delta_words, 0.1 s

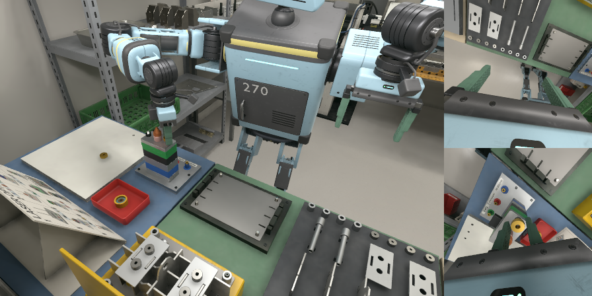R -153 475 666, 0 100 0, 33 0 -95, 32. L 333 305 484, 0 100 0, -91 0 42, 110. Base. Camera 648, 2 61 79, 100 -3 0

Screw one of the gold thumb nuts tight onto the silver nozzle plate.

R down 1 ccw 26 L right 0
